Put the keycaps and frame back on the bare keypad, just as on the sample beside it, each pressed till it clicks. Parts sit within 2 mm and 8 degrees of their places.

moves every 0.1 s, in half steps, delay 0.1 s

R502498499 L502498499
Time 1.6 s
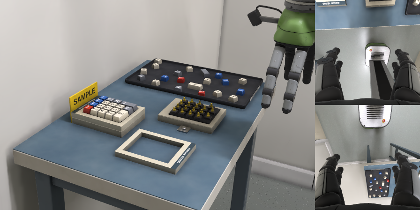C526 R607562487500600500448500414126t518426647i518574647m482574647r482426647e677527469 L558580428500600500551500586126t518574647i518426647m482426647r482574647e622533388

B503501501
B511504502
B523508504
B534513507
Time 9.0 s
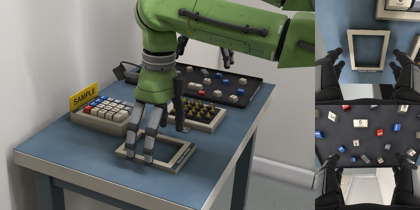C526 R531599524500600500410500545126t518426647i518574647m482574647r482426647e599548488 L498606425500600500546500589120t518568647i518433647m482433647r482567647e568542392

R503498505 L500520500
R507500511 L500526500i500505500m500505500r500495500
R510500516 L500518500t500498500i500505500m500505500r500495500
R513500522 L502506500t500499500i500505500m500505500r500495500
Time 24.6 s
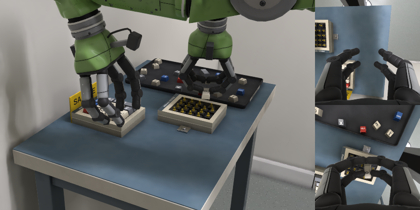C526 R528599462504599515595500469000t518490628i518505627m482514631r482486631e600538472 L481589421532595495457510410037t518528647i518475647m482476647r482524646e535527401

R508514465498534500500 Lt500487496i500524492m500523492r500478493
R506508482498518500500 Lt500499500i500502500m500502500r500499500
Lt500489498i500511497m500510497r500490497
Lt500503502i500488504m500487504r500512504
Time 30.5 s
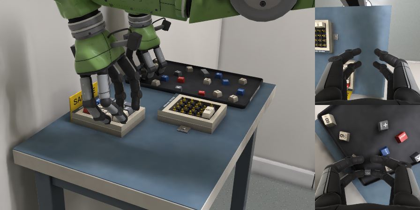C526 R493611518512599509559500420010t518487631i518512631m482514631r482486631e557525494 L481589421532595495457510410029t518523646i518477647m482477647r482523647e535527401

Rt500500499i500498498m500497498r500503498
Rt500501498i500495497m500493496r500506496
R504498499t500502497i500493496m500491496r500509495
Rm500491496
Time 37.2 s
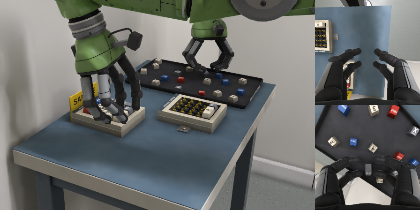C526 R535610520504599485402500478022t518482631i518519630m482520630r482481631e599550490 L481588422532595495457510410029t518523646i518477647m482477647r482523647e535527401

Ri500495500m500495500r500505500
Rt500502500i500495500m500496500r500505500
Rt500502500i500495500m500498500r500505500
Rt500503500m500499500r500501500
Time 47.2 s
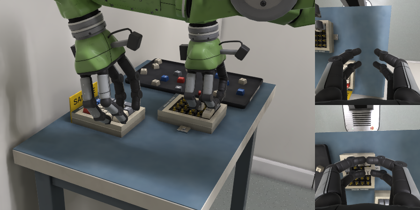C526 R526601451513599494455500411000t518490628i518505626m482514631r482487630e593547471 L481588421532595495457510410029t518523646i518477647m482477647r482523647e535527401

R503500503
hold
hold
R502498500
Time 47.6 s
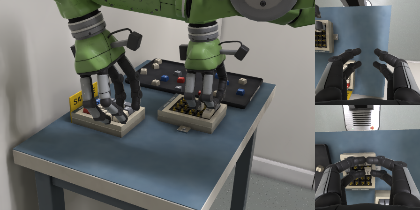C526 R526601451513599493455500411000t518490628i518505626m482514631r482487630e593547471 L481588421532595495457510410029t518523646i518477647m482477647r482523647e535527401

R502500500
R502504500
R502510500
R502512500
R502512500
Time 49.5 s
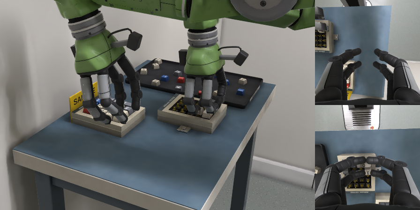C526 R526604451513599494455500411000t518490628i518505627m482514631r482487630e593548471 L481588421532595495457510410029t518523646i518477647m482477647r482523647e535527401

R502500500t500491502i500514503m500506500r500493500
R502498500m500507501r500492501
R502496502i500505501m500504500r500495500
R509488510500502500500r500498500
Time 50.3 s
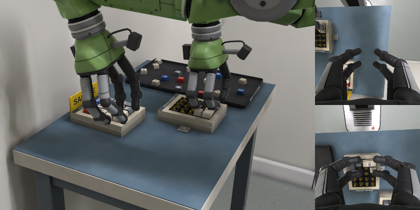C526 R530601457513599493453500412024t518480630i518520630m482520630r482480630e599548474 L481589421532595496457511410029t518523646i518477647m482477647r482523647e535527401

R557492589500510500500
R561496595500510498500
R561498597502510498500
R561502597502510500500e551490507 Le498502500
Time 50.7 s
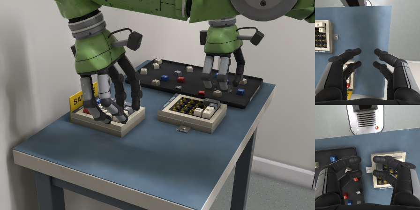C526 R541599475512599491446499416024t518480630i518520630m482520630r482480630e611548478 L481588422532595495457511410029t518523646i518477647m482477647r482523647e535527401

R563508596502512500500
R561512595502512500500
R560518593502510498500
R552522583502508498500
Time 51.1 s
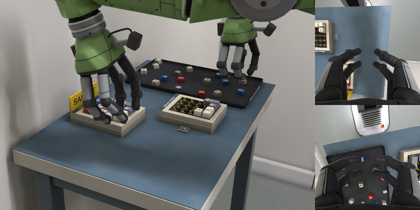C526 R553601495511599490439499420024t518480630i518520630m482520630r482480630e620547477 L481588421532595495457510410029t518523646i518477647m482477647r482523647e535527401

R542526568502508500500
R531528546
R519528529502502500500
R509518512
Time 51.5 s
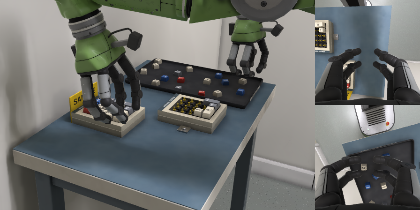C526 R561606508511599490436499423024t518480630i518520630m482520630r482480630e621549476 L481588422532595495457510410029t518523646i518477647m482477647r482523647e535527401

R503506503502502500500
R502500500
hold
R502502500t500504500i500497500m500497500r500503500e498514500
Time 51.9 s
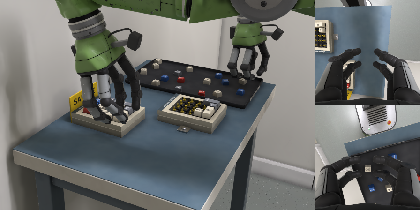C526 R561608509511599490435500424024t518480630i518520630m482520630r482480630e621549476 L481588422532595495457510410029t518523646i518477647m482477647r482523647e535527401

R502512500t500506500i500495500m500495500r500505500e498516500
R502520498
R502514498i500495500m500495500r500505500
Rt500502500i500495500m500495500r500505500
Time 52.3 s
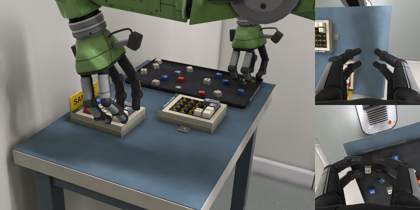C526 R561611508511599490435500424014t518485630i518515630m482516630r482484630e621551476 L481588422532595495457510410029t518523646i518477647m482477647r482523647e535527401

Rt500502500m500495500r500505500
Rt500503500i500497500
Rt500499500i500499500m500498499r500502499
Rt500500499i500497498m500495497r500505497
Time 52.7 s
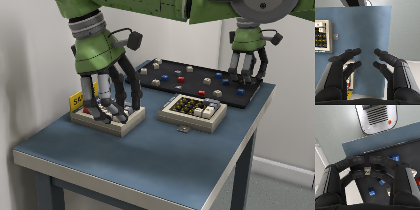C526 R561611508511599490435500424007t518488630i518511630m482513631r482486631e621551476 L481588421532595495457510410029t518523646i518477647m482477647r482523647e535527401

Rt500502497i500494496m500492495r500508495
Ri500493496m500491495r500509495
Rt500503498
Rt500501500i500498499
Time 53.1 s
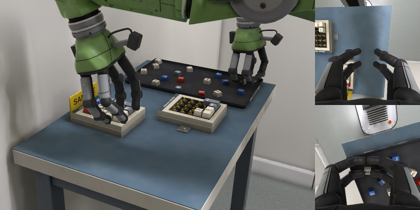C526 R561611508511599490435500424000t518490628i518505627m482513631r482486631e621551476 L481588422532595495457510410029t518523646i518477647m482477647r482523647e535527401

hold
hold
R502494500
R502486500500498500500
R498472492500490500500
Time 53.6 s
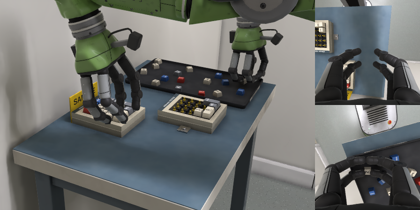C526 R561610508511599490436500424000t518490628i518505627m482513631r482486631e621551476 L481588422532595495457510410029t518523646i518477647m482477647r482523647e535527401

R491462479500478500500
R474458459500456500500
R461460437500434500500
R449468421500416500500
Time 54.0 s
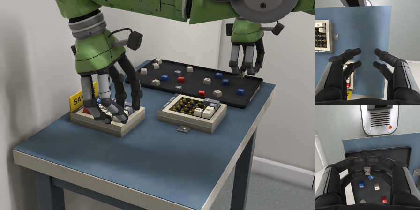C526 R556602501513599494461500408000t518490628i518505627m482513631r482486631e620548477 L481588422532595495457510410029t518523646i518477647m482477647r482523647e535527401

R442476415500406500500
R437484412498400500500
R434488410498400500500
R432494411498400500500
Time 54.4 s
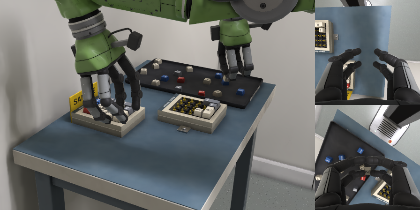C526 R543598483514599505529500404000t518490628i518505627m482513631r482486631e611545477 L481588422532595495457510410029t518523646i518477647m482477647r482523647e535527401

R430498411498402500500
R434502419498412500500
R443506431498426502500
R457512448498446502500
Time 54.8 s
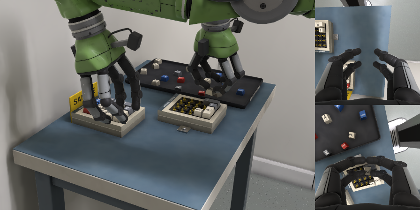C526 R530598467510599513580500440000t518490628i518505627m482513631r482486631e600542473 L481589421532595495457510410029t518523646i518477647m482477647r482523647e535527401

R474516465498462502500
R488510484498480502500
hold
hold
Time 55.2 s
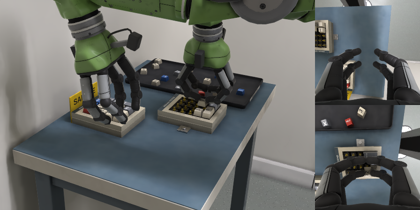C526 R526601462507599514589500455000t518490628i518505627m482513631r482486631e597543471 L481589421532595495457510410029t518523646i518477647m482477647r482523647e535527401

R502500502
hold
hold
R502508500
R502518500
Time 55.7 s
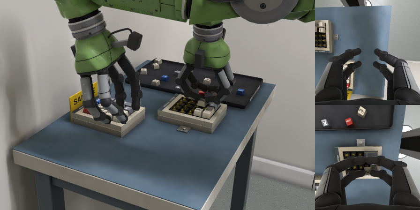C526 R526601462506599513589500455000t518490628i518505627m482513631r482486631e597543471 L481588421532595495457510410029t518523646i518477647m482477647r482523647e535527401

hold
R502504502
hold
hold
hold
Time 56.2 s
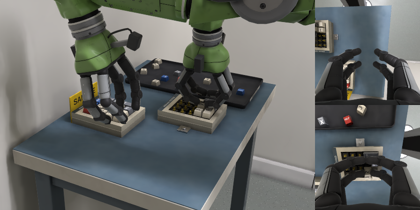C526 R526603462506599513589500455000t518490628i518505627m482513631r482486631e597544471 L481588421532595495457510410029t518523646i518477647m482477647r482523647e535527401

R502500502
R502502502t500498500i500503501m500495496r500505496
Rt500494502i500510503m500502499r500499499
Rt500491503i500514504m500506500r500494500
Rt500492502i500513503m500507500r500493500
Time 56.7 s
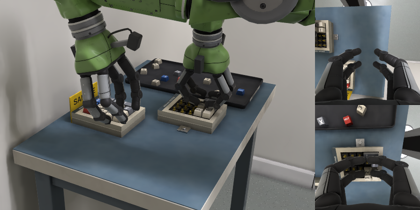C526 R526604462506599513589500455012t518485630i518512629m482514630r482486630e597544471 L481588421532595495457510410029t518523646i518477647m482477647r482523647e535527401

R502496502
R506488507500504500500r500497500
R510480518500508500500i500501500m500501500
R521478536500516500500
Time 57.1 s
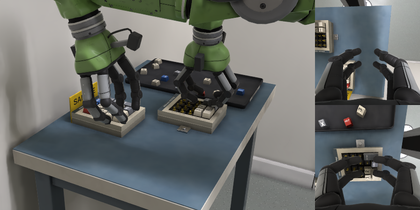C526 R526602463507599513588500452024t518480630i518520631m482520630r482480630e598543472 L481589421532595495457511410029t518523646i518477647m482477647r482523647e535527401

R529480553500524500500
R536488570500534500500
R543496580500540498500e533496519 Le498502500
R544506584500540498500
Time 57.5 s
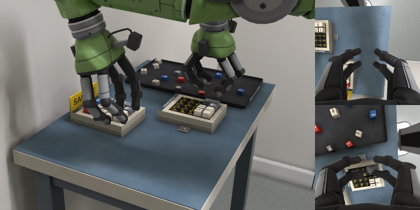C526 R533599477509599511575500434024t518480630i518520631m482520630r482480630e604543476 L481588421532595495457511410029t518523646i518477647m482477647r482523647e535528401

R543516582500540500500
R537526572502534500500
R529530555502526500500
R520532532502516500500
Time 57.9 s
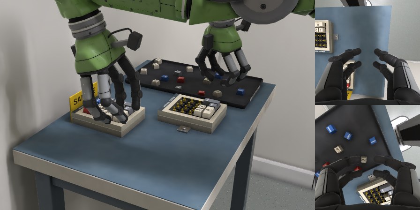C526 R540604491512599507557499418024t518480630i518520631m482520630r482480630e610545478 L481588422532595495457510410029t518523646i518477647m482477647r482523647e535528401

R512530518502510500500
R504518507
hold
R502500500
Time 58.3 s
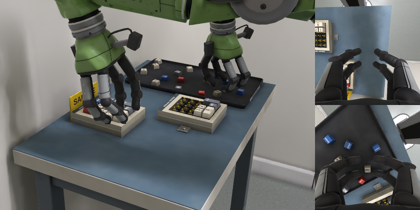C526 R542608494513599508553500415024t518480630i518520631m482520630r482480630e610547478 L481588421532595495457510410029t518523646i518477647m482477647r482523647e535528401

hold
R502500500t500503500i500497500m500498500r500503500
R502510500t500506500i500495500m500495500r500505500
R502520500500502500500i500495500
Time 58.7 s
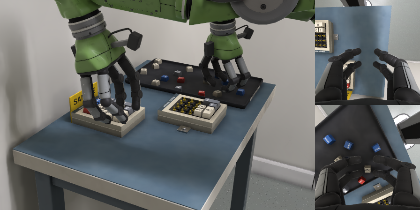C526 R542609494513599508553500415020t518482630i518518631m482519630r482482630e610547478 L481588421532595495457510410029t518523646i518477647m482477647r482523647e535528401

Ri500495500m500495500r500505500
R502504500t500502500i500495500m500495500r500505500
R502500500t500502500i500495500m500495500r500505500
Rt500503500i500497500
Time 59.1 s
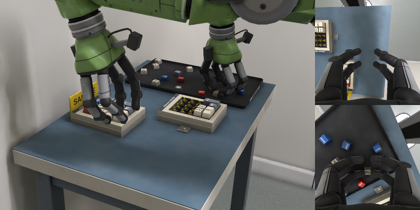C526 R542611494513599508552500415010t518486630i518512631m482514631r482487631e610547478 L481588421532595495457510410029t518523646i518477647m482477647r482523647e535528401

Rt500499500i500499500m500499500r500501500
Rt500500499i500497498m500496498r500504498
Rt500502498i500494497m500493496r500507496
Rt500504497i500493496m500491495r500509495
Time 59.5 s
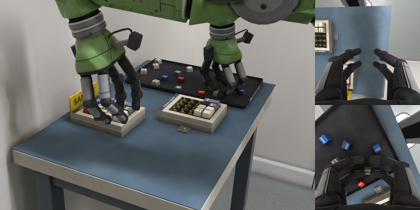C526 R542611494513599508553500415006t518487630i518509629m482513631r482487631e610547478 L481588421532595495457510410029t518523646i518477647m482477647r482523647e535528401

Rt500503498
hold
hold
R502494500
R502486500
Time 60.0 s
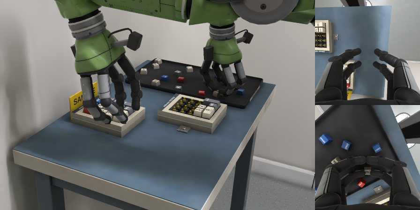C526 R542611494513599508553500415000t518490628i518505627m482513631r482487631e610547478 L481588421532595495457510410029t518523646i518477647m482477647r482523647e535528401

R499472496500496500500
R497460486500492500500
R486450464500480500500
R474452442500468500500
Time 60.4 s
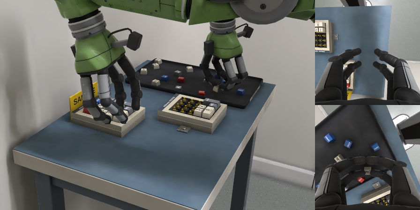C526 R541605492512599508556500417000t518490628i518505627m482513631r482487631e610545478 L481588422532595495457510410029t518523646i518477647m482477647r482523647e535528401

R464464422500456500500
R458476413500452500500
R460490417500454500500
R466500430498460500500
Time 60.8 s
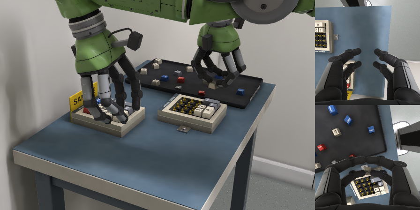C526 R533598476509599512579500438000t518490628i518505627m482513631r482487631e603542475 L481588421532595495457510410029t518523646i518477647m482477647r482523647e535528401

R476512448498470500500
R486516466498482500500
R496512484498490502500
hold
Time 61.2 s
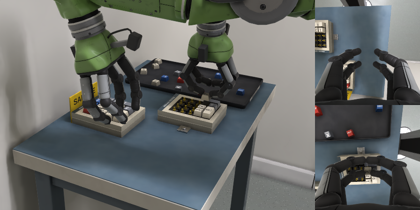C526 R528601466508599513589499454000t518490628i518505627m482513631r482487631e599543473 L481589421532595495457510410029t518523646i518477647m482477647r482523647e535528401

R502500502
hold
hold
R502504500
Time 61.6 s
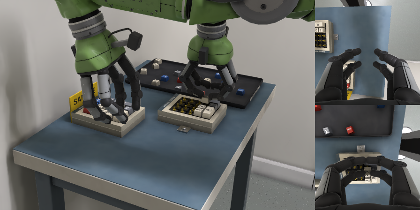C526 R528601466506599513589500455000t518490628i518505627m482513631r482487631e600543473 L481588421532595495457510410029t518523646i518477647m482477647r482523647e535528401

R502508502
R502510502
R502510502500502500500
R502508500
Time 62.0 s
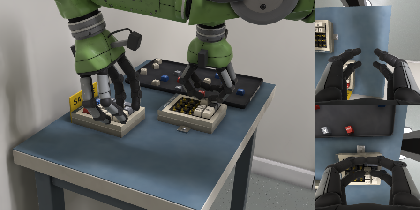C526 R528603466507599513589500455000t518490628i518505627m482513631r482487631e600544473 L481588421532595495457510410029t518523646i518477647m482477647r482523647e535528401

hold
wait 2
R502500502t500499500i500501500m500493495r500508495
R504502501t500496502i500507502m500498498r500502498
Rt500492503i500513503m500504499r500496499
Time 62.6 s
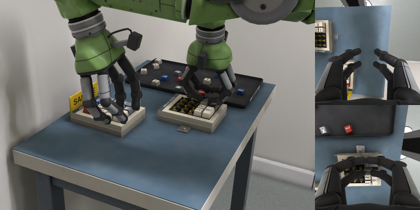C526 R528604466507599513589500454000t518489628i518505627m482514631r482487631e600544473 L481588421532595495457510410029t518523646i518477647m482477647r482523647e535528401

R502500500t500491502i500514503m500506500r500493500
Rt500494501m500507500r500492500
R502496502m500505501r500495501
R505486513m500502500r500498500
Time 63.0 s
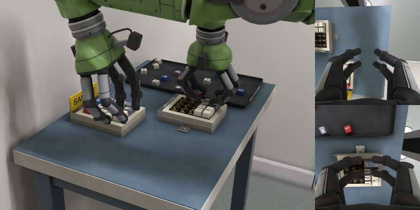C526 R528604466507599513589500454022t518481630i518519630m482519630r482481630e600544473 L481588421532595495457510410029t518523646i518477647m482477647r482523647e535528401

R507478529500498500500
R511478555
R514482579500498500500
R519490602500496500500
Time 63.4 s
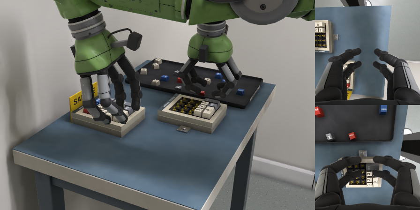C526 R529600474506599513589500455024t518480630i518520630m482520630r482480630e602543475 L481589421532595495457511410029t518523646i518477647m482477647r482523647e535528401

R520496616
R522504624502496500500
R520512623502496500500
R519522609
